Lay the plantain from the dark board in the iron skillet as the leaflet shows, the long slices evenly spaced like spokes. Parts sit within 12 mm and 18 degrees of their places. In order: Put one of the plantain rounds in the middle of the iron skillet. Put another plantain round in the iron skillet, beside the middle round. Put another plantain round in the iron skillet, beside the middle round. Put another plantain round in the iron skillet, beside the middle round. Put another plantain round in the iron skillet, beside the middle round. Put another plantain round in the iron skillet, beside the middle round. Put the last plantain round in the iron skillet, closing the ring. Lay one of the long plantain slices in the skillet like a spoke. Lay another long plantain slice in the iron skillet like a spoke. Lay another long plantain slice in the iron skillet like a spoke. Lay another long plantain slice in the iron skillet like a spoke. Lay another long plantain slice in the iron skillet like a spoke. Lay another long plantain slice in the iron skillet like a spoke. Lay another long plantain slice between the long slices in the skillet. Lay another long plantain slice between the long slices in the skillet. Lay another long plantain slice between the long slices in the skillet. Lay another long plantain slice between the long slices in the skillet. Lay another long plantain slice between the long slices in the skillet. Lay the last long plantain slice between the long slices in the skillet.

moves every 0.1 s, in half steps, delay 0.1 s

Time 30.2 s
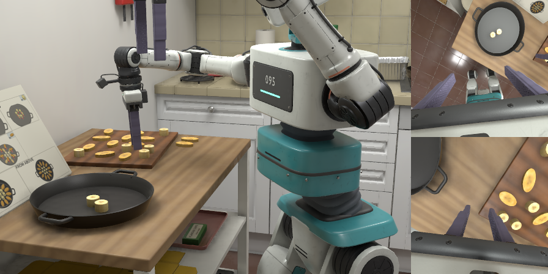C515 R449621673504600501473500596048e498564725 L470541572500600500463500593128e537502552

R515500602500476504500
R515500602500478504500
R515504596500480504500
R513514578500484504500e560492522
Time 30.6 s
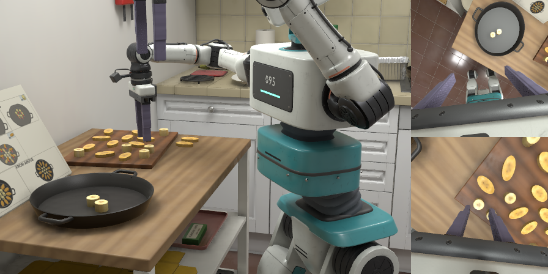C515 R452621692501600500459500591048e511561732 L470541572500600500463500593128e537502552

R509522555500488504500
R503516528
hold
hold
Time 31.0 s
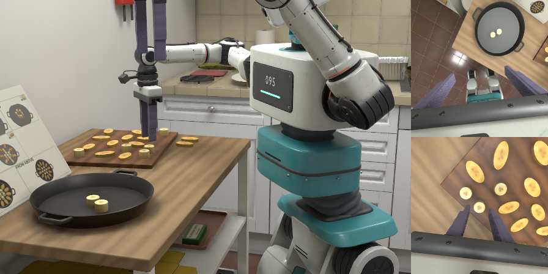C515 R453624702499600500452500588048e521560735 L470541572500600500463500593128e537503552

hold
R500530500500498498500
R500556500
R500550500
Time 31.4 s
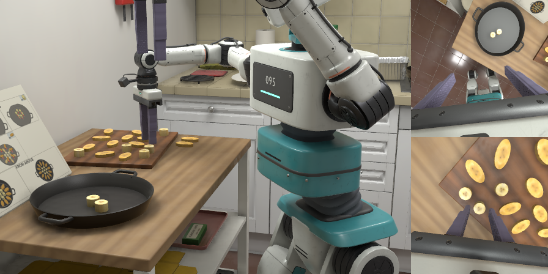C515 R454630702500600500452500588048e521560735 L470541572500600500463500593128e537503552

R500528500
R500512500
hold
R500500500
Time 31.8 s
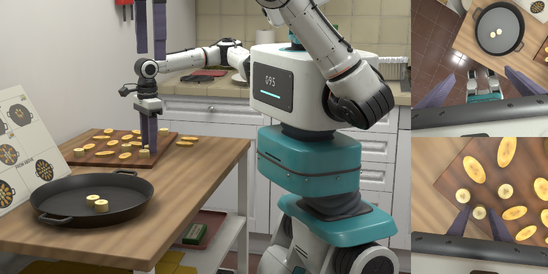C515 R453634702500600500452500588048e520559735 L470541572500600500463500593128e537503552

R500500500500500500481
hold
hold
hold
hold
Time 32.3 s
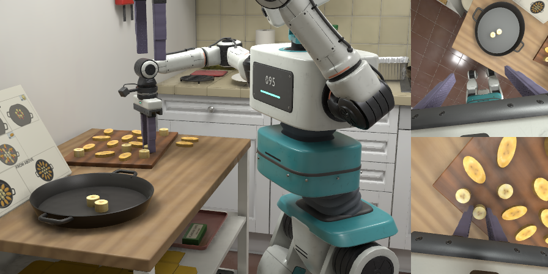C515 R453634702500600500452500588032e521559735 L470541572500600500463500593128e537503552

hold
R500500500500500500496
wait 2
R500472498
R499444490
R492438461500498500500
R482448430500494498500
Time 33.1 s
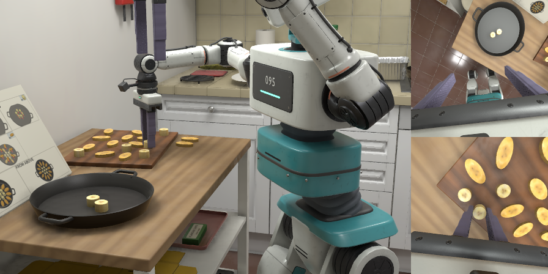C515 R453628701500600500452500588032e521559735 L470541572500600500463500593128e537503552

R478468410502494498500
R475486399500494500500
R475498395500494500500
R473500395500494500500
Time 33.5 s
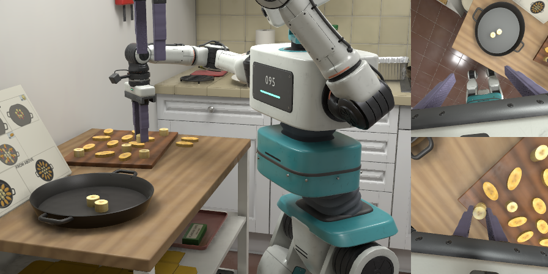C515 R449621683501600501448500585032e506563730 L470541572500600500463500593128e537503552

R473502397498494500500e421512447
R475502397498494502500e427502443
R475500397500494502500e430506435
R475500395500494502500e432508429
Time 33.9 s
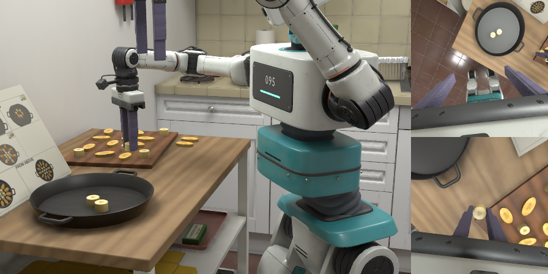C515 R443621660501600501444500583032e488565718 L470541572500600500463500593128e537503552

R475502395498494500500e437508422
R473500397498494500500
R473502397500494502500
R475502395500494502500
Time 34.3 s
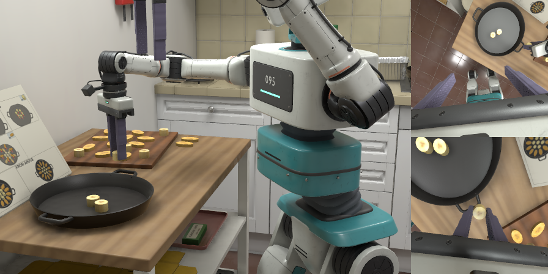C515 R437621634501600501440500580032e471568695 L470541572500600500463500593128e537502552

R475500395498494502500
R473500397498494502500
R473500397500494502500
R473502397500494502500e483490400
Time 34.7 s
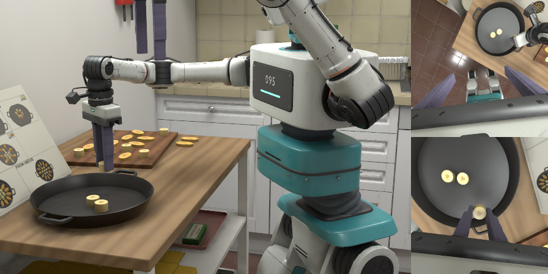C515 R431621611501600501437500577032e464568673 L470541572500600500463500593128e537502552

R473504397498492502500e489486397
R475506403498494502500
R479518422498496502500
R485526446
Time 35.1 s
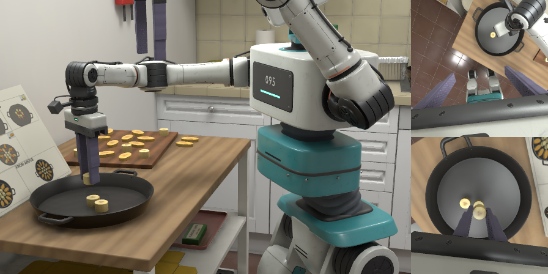C515 R427622592501600501433500575032e462566656 L470541572500600500463500593128e537502552

R490520473500498502500
hold
hold
hold
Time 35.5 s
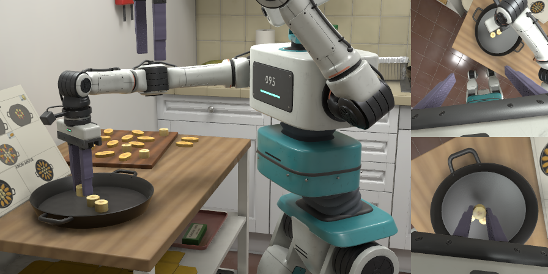C515 R424626584500600501432499573032e463567647 L470541572500600500463500593128e537502552

R500500500
R500506500
R500532498498500500500
R500558498498502502500
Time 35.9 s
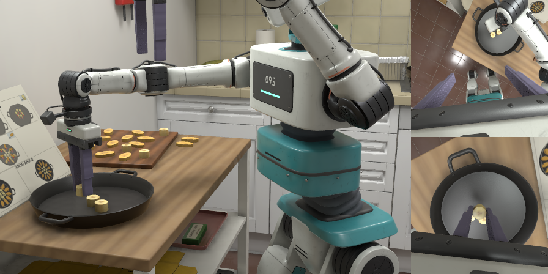C515 R424626584500600501432500573032e463567647 L470541572500600500463500593128e537502552

R500554500
R500532502498500500510
R500514500498500500506
hold
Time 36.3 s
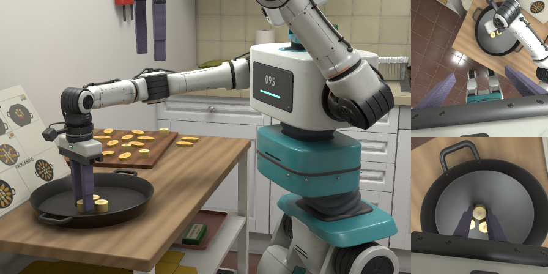C515 R424636584500600500433500574032e464572648 L470541572500600500463500593128e537502552

hold
hold
hold
R500470502
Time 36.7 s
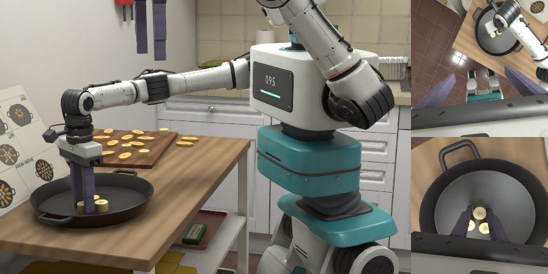C515 R424637584500600499433500574038e464573649 L470541572500600500463500593128e537502552

R497440510500502500510
R491430537500512502500e493464535
R484440569498520504500e492472568
R476460590496524504500e496486586
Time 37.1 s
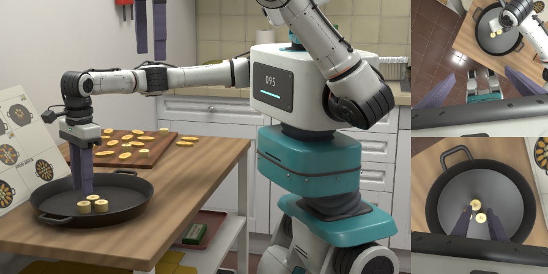C515 R423625590498600499437500578038e463568652 L470541572500600500463500593128e537502552

R473482600498528504500e504498591
R474494604498528504500e510504591
R474498606498528504500e514502588
R474498608498528504500
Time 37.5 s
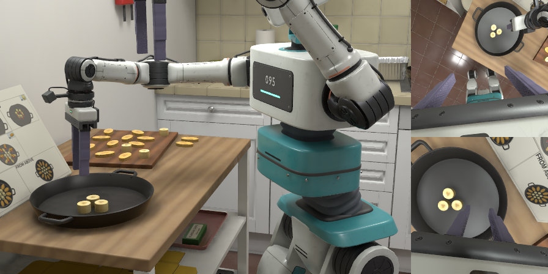C515 R417621612494600497455500589048e463567672 L470541572500600500463500593128e537502552

R474498606499528506500
R472498606499530506500
R472500606500530504500
R472500608499528506500
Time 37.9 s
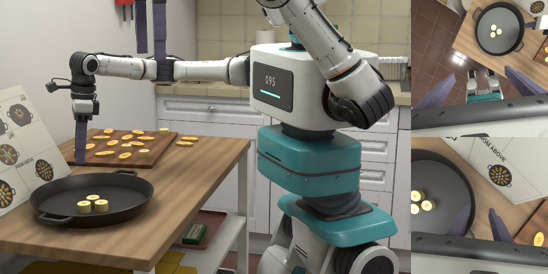C515 R411621639489599497479500598048e470567693 L470541572500600500463500593128e537502552

R472498608499528506500
R474498606499528506500e529492551
R474500608501528506500e528490545
R474498608501528506500
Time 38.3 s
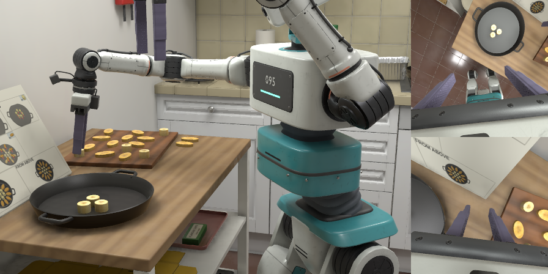C515 R405620662484599500500500600048e477566705 L470541572500600500463500593128e537502552

R474498608501528506500
R474500608501528506500
R475504602501526506500
R478514584502520504500
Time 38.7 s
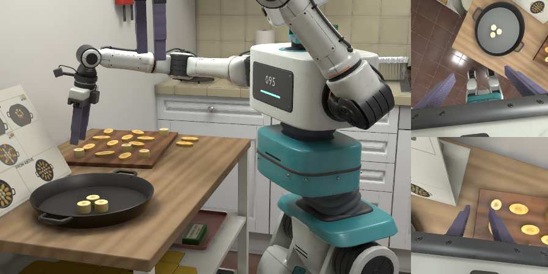C515 R399620686480598504521500598048e481566711 L470541572500600500463500593128e537502552

R484522561502514504500
R493516531502508502500
hold
R500500500
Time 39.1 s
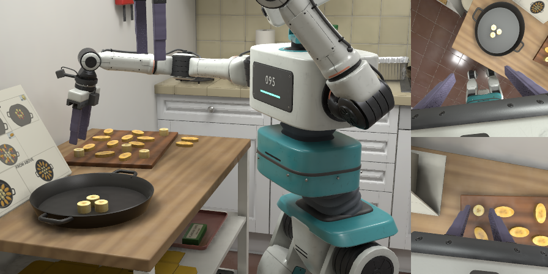C515 R397624694479598506528500596048e483567712 L470541572500600500463500593128e537502552

hold
R500504500
R500528498
R502552496500502502500
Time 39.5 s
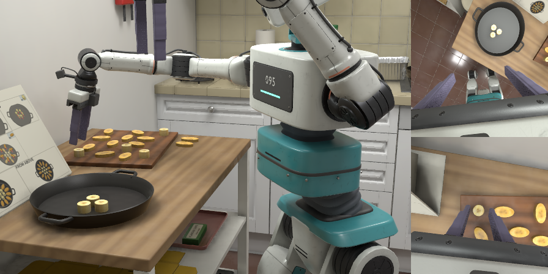C515 R397626694479598506527500596048e483568712 L470541572500600500463500593128e537502552

R500550498
R500530500
R500512498
hold
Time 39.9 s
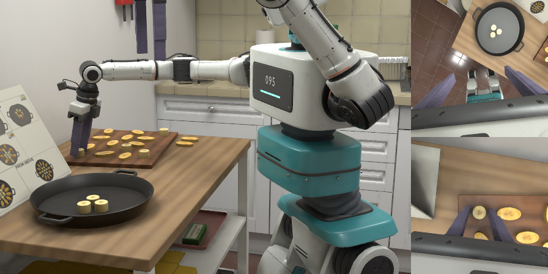C515 R397633694478597507528500596048e483570713 L470541572500600500463500593128e537502552

hold
R500500502500500500481
hold
hold
hold
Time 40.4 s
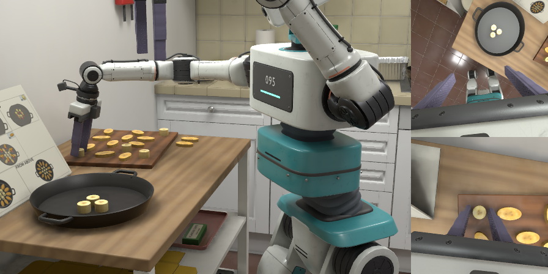C515 R397634694478597507528500596034e484570713 L470541572500600500463500593128e537502552

hold
hold
R500474498500500500496e498488500
R501450490e494478497
R507440465
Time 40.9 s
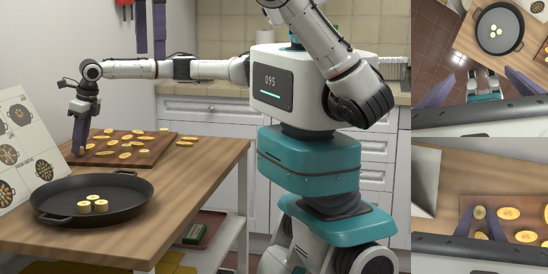C515 R397628693478597506528500596032e483568713 L470541572500600500463500593128e537502552

R512448437
R516466417
R519484407
R519496401
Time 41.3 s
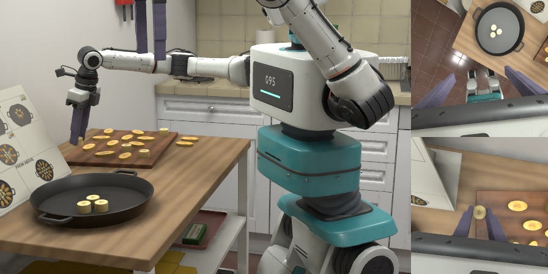C515 R401620676478597507528500596032e480566709 L470541572500600500463500593128e537502552

R519500401
R519502401
R519502401e470500455
R519502401e470498451
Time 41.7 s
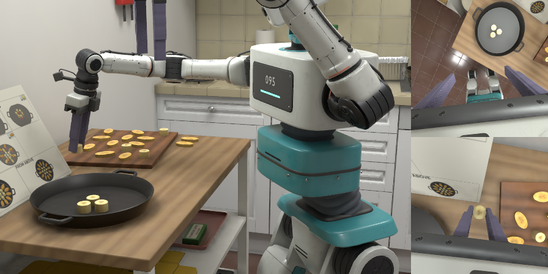C515 R404620657478597507528500596032e475567703 L470541572500600500463500593128e537502552

R519502399e471498447
R519502401
R519500401498502500500
R519502401
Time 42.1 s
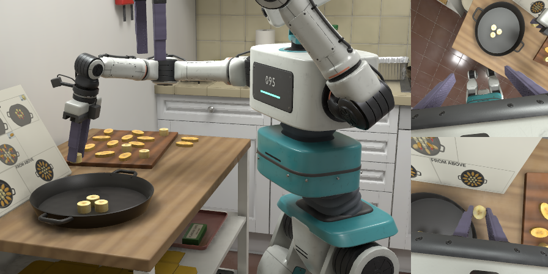C515 R409621635478597507529500596032e469567691 L470541572500600500463500593128e537503552

R519504401
R519502401
R519502401
R519502403e487494419
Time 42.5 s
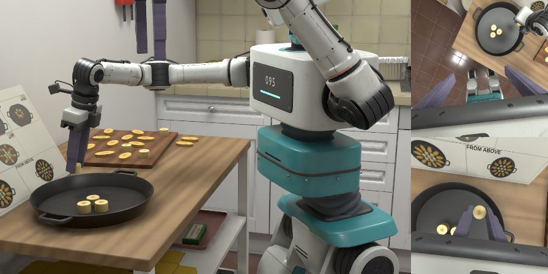C515 R413621610479597507529500596032e463568671 L470541572500600500463500593128e537503552

R519506407500500500500e493492421
R513516425
R509522447
R505516472
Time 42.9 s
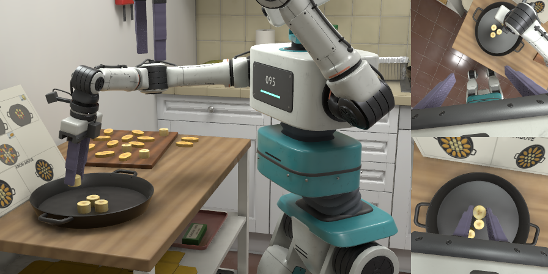C515 R416624595479597507530499596032e462568659 L470541572500600500463500593128e537502552

hold
hold
hold
R502534502
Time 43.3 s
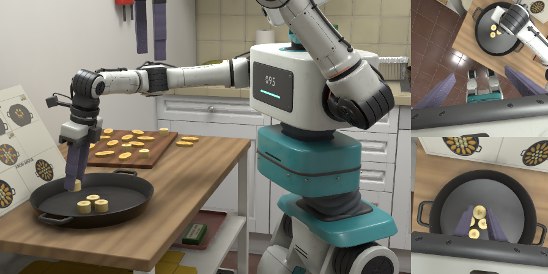C515 R417625593478597507529500596032e463569656 L470541572500600500463500593128e537502552

R502564502500502500500
R500556502
R500530500500500500510
R502514500500500500506
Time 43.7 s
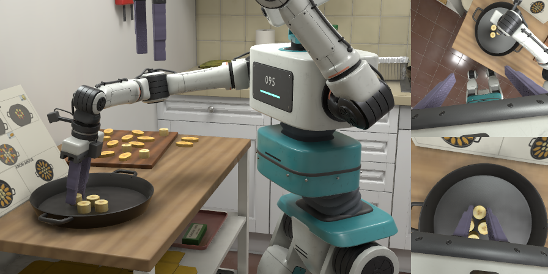C515 R417635593479597507530500595032e463573656 L470541572500600500463500593128e537502552

hold
hold
hold
hold
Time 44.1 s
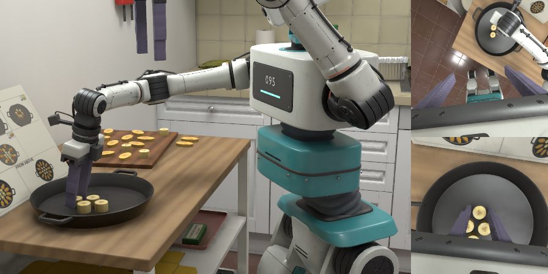C515 R417636593479597507530500595039e463574656 L470541572500600500463500593128e537502552

hold
hold
R500470502
R501442508500498500510
R509434535500494498500
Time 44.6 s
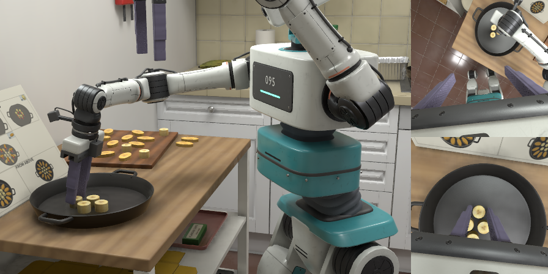C515 R417632593479597507530500595038e463573657 L470541572500600500463500593128e537502552

R518444568500492498500e499472574
R524464591498488496500
R527482599499486494500
R529496603501486494500
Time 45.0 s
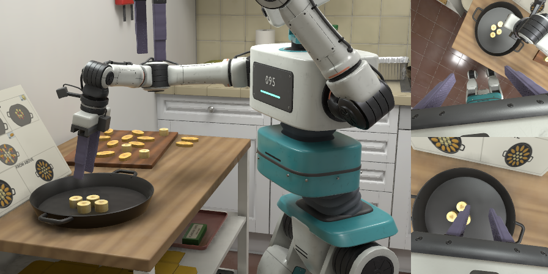C515 R422621612480598504521501598048e464568677 L470541572500600500463500593128e537503552

R529500605501486494500
R529502605501484494500
R529502605501484494500
R529502603501486494500
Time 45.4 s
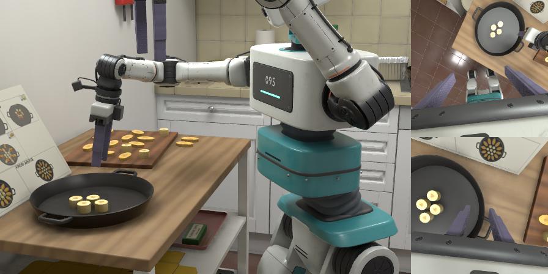C515 R428621635482598501510500600048e473569699 L470541572500600500463500593128e537503552

R529502603501486494500
R529500603501484494500
R529500605501484494500
R529500605501486494500
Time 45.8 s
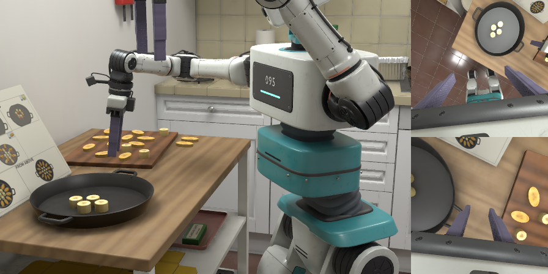C515 R434621655486599499499500600048e484568713 L470541572500600500463500593128e537503552

R529500603503486494500
R529500603503486494500
R527498603500486496500
R529500605500486496500
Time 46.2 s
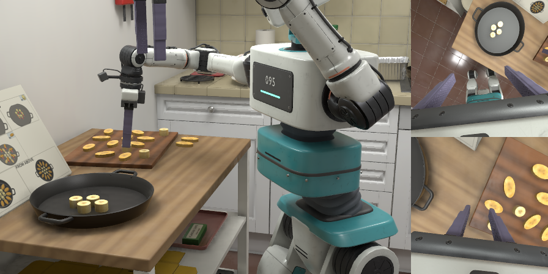C515 R440621677489599499488500599048e500564727 L470541572500600500463500593128e537503552

R529500603503484494500
R529500603503484494500
R527500605502486496500e560490520
R527498605502486496500
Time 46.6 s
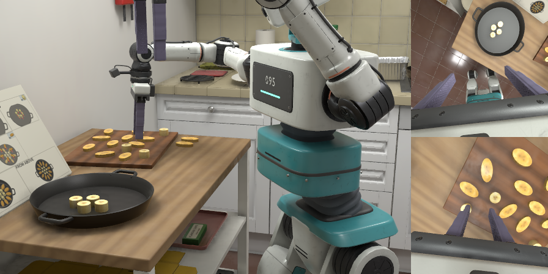C515 R447621703493600498476500597048e520559735 L470541572500600500463500593128e537502552

R529498603502484496500
R529500603503484494500
R527500605502486496500
R527500605502486496500
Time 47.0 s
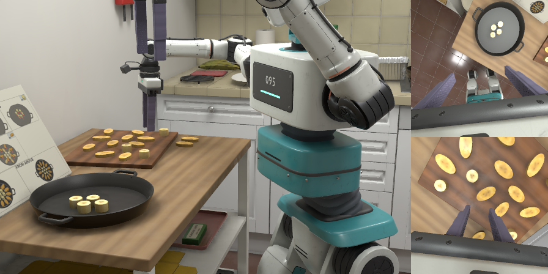C515 R453621726496600498465501594048e530557737 L470541572500600500463500593128e537502552

R529500603502484496500
R529502603504486496500e518500502
R527506601504488496500e510502501
R521514580502490496500e502502500
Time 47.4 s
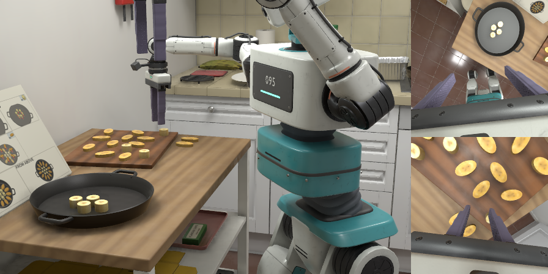C515 R459621749499600499455501589048e534557737 L470541572500600500463500593128e537502552

R515522558502492498500e500502500
R507516529
hold
R498500500
